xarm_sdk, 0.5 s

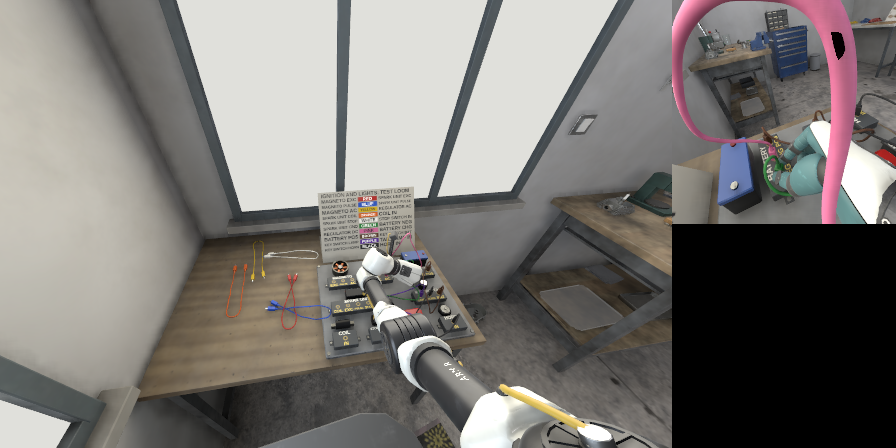R 545 -445 63, 49 -49 -72, -70 -71 0, 0, tips 14 36 125, 17 56 127, 7 45 63, -10 43 56, -22 41 51. Base. Camera 65 -8 740, 76 -20 -62, -25 -97 1
arm.set_servo_cartesian([545.0, -444.9, 63.4, 179.8, -44.3, -44.7])
arm.set_gripper_position(0)
arm.move_thumb(14.2, 35.8, 125.4)
arm.move_index(16.6, 56.0, 126.7)
arm.move_middle(6.8, 45.3, 63.0)
arm.move_ring(-10.0, 42.6, 56.2)
arm.move_little(-21.6, 41.4, 51.0)
base.move(0.0, 0.0, 0.0)

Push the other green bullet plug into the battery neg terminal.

arm.set_servo_cartesian([544.9, -443.3, 60.6, 179.8, -43.7, -44.7])
arm.move_thumb(17.0, 61.9, 115.3)
arm.move_index(20.3, 30.3, 115.9)
arm.move_ring(-10.2, 43.0, 56.5)
arm.move_little(-21.9, 42.1, 51.7)
base.move(-0.1, 0.0, 0.0)
